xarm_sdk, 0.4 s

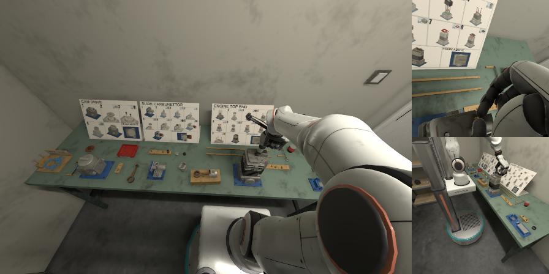R 451 -108 1035, -16 14 -98, 74 -64 -22, 0, tips 25 53 154, 27 79 157, 9 64 89, -14 60 80, -31 59 72. Base. Head 3 49. Camera 18 160 1634, 65 3 -76, 5 -100 0
arm.set_servo_cartesian([450.5, -108.3, 1034.9, -167.3, -0.1, 49.2])
arm.set_gripper_position(0)
arm.move_thumb(24.9, 53.4, 153.9)
arm.move_index(27.1, 78.9, 157.1)
arm.move_middle(9.2, 64.4, 88.8)
arm.move_ring(-13.9, 60.3, 79.7)
arm.move_little(-31.2, 59.4, 72.2)
base.move(0.0, 0.0, 0.0)
head.move(3.0, 49.4)

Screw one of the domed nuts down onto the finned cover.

arm.set_servo_cartesian([447.3, -106.0, 1033.2, -170.0, 0.8, 19.6])
arm.move_thumb(25.3, 61.3, 150.5)
arm.move_index(28.6, 67.8, 151.0)
arm.move_middle(9.2, 64.5, 88.8)
arm.move_ring(-14.0, 60.5, 79.3)
arm.move_little(-30.3, 58.6, 72.6)
base.move(-0.1, 0.0, 0.0)
